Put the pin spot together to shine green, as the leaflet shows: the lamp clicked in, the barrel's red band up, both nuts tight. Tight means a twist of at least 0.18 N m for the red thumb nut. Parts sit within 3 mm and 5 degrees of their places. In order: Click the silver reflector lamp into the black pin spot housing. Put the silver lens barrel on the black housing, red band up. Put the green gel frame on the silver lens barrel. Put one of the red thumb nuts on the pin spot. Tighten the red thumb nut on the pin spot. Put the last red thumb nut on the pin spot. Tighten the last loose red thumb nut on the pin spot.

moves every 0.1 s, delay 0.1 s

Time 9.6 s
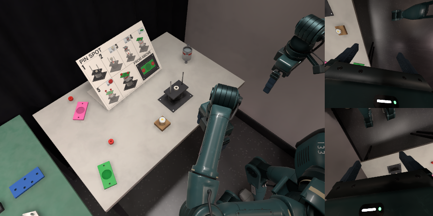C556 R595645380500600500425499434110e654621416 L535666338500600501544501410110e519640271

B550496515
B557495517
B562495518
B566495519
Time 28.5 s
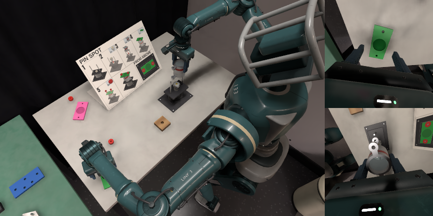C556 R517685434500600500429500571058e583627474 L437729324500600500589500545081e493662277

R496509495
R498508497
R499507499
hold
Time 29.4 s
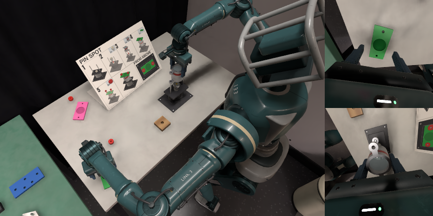C556 R516690432500600500430500571058e580628472 L437729324500600500589500545081e493662277

R501510500
R500509500
R500506500
hold
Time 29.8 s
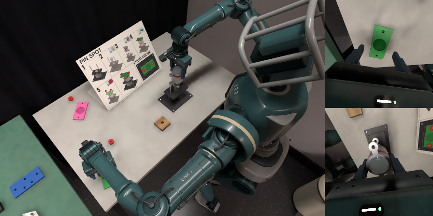C556 R515693431500600500430499571058e579630472 L437729324500600500589500545081e493662277

hold
L500500500
R502503502499500500500
R501500502498500501500
R501497501497500502500
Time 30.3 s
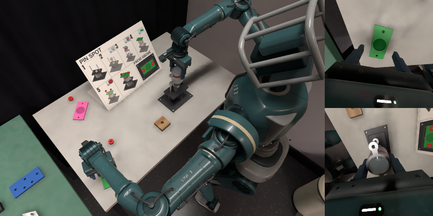C556 R515693431499600500430500571058e580630473 L437729324500600500589500545081e493662277

R500497501497500502500
R500498500
R499502499
R500506499
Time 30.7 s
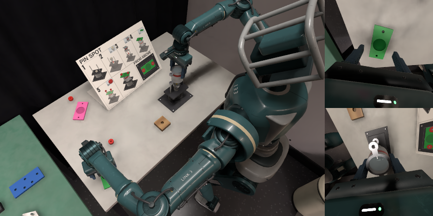C556 R515692432497600496430500571058e581631474 L437729324500600500589500545081e493662277

R500505500
hold
hold
hold
R500506500
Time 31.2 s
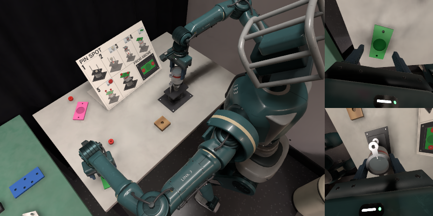C556 R515694431497600496430501571058e580631474 L437729324500600500589500545081e493662277

R500513500
R500521500
R500525500
R500524500e497507501
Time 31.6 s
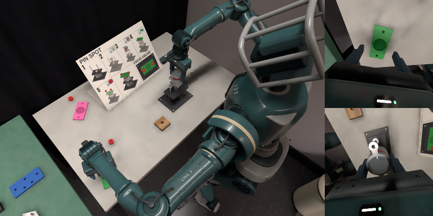C556 R515701432497600496430501571058e579635475 L437729324500600500589500545081e493662277

R501518500
R500514500
R500510500
R500505500
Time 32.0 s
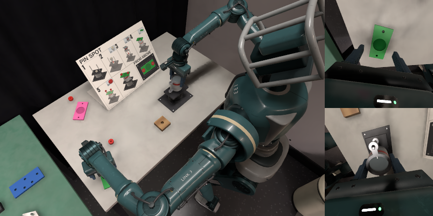C556 R515709432497600496430501571058e578637475 L437729324500600500589500545081e493661277

hold
hold
hold
R500501500
R500504500
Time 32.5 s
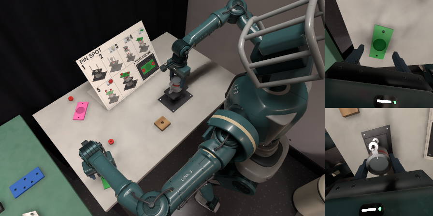C556 R515710432497600496430500571058e578638475 L437729324500600500589500545081e493661277

R500506500
R500505500
hold
hold
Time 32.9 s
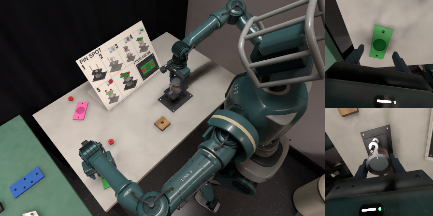C556 R515712432497600496430500571058e578639476 L437729324500600500589500545081e493661277

R500500499500500500522 L500506502
L500512503500501500500
R500500500 L501518502
L501520501
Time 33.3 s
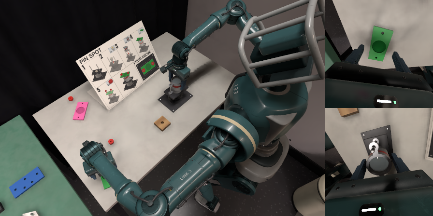C556 R515712431497600496430500571079e578639475 L437733325500600500590500544081e492662278

L500519500
L500514500
L500508500
hold
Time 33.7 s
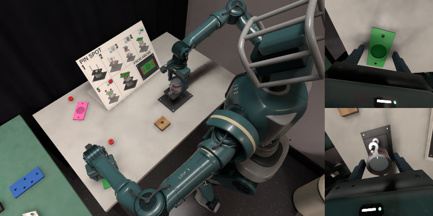C556 R515712432497600496430500571080e578639476 L437739325500600500590500544081e491663279

hold
hold
L500500500500500500460
L500500500500500500460
L500500500500500500460
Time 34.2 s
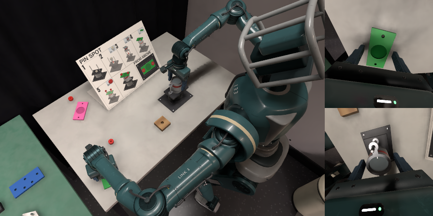C556 R515712432497600496430500571080e578639476 L437740325500600500590500544070e491663279

L500500500500500500460
L500500500500500500460
L500500500500500500490
L500500500500500500490
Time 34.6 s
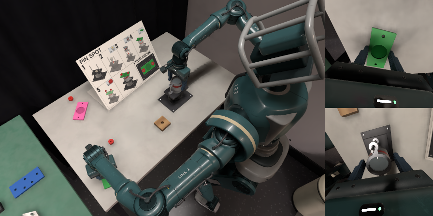C556 R515712432497600496430500571080e578639476 L437740325500600500590500544055e491663279

L500500500500500500490
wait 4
R500493500 L500492500
R500484500 L501482502
R501471502 L505471508500503500500
R503463507 L511465516500506500500
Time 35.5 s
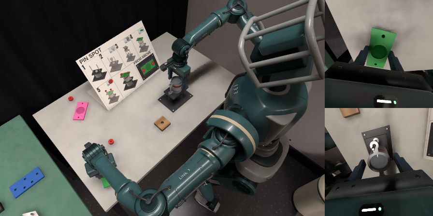C556 R515705432497600496430500571080e579636475 L438733327500600500590500543055e492662278

R507463518 L519467526500509500500
R512467529 L526473535500512500500
R516479538 L528477539499513500500
R518489544501500499500 L529478540500513499500
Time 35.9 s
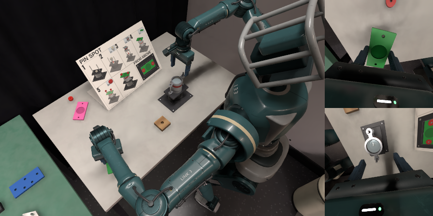C556 R520692443497600496430500571080e589632480 L448720340499600500596501527055e491661279

R518495546e529500514 L529479540500514499500
R518496546501500499500 L529480540500514499500
R519496546501500499500 L529479540500514500500
R519497547 L528479541500513500500e484491526
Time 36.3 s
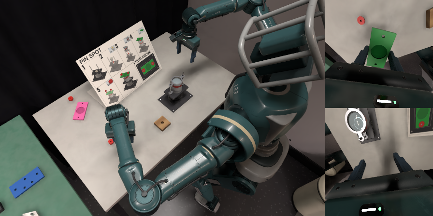C556 R528690463498600498430500571080e602633486 L460711357500600500600500507055e485659287

R518497547501500499500 L528479541500513500500e483488530
R518497547 L529479540500513499500
R518496546501500499500 L529480540501514499500
R519497546 L529480540501514500500
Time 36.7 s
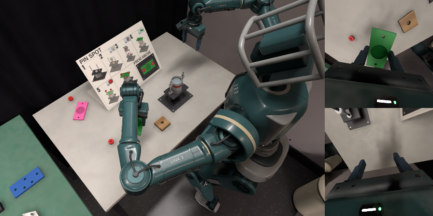C556 R536688483499600498429500571080e612635490 L473702375500600500599500487055e478655301

R518497544501500499500 L529482541500514500500
R516497540 L529484541500514499500e490488543
R511498529 L529487541500514499500e493487544
R507498519 L530490542500514500500e496488547
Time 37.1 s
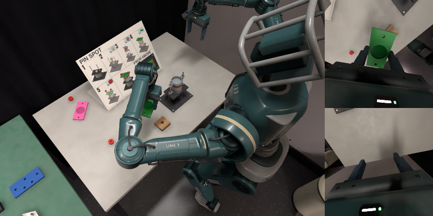C556 R543687500499600499429500571080e618638491 L485695393500600500594500466055e474650320

R504499510 L531493543501514500500
L531495543501515500500
L531497544500515500500
L531499543500515500500
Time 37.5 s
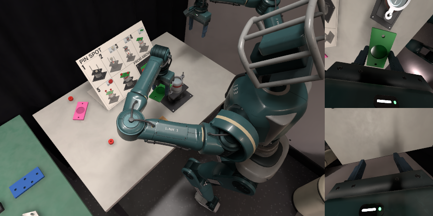C556 R544687502500600499429500571080e619638491 L499693411500600499584500446055e475647342

L529500541501514500500
L527500537501513500500
L521500528501510499500
L514500519501506499500
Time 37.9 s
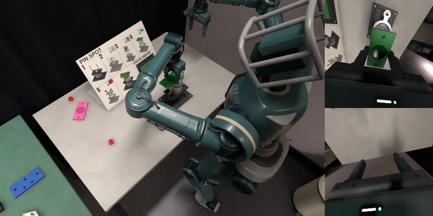C556 R544687503500600499429500571080e619638491 L510693427500600500573500432055e480646359

L506500509500503500500
hold
L500500500
hold
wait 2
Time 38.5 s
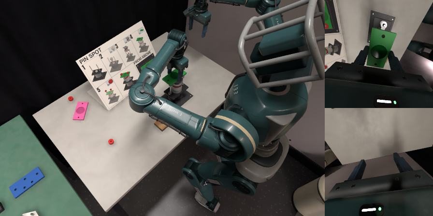C556 R544687502500600499429500571080e619638491 L512693429500600500571500430055e481646362

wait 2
L504502505
L509505509
R500500500 L509508509
L506510506
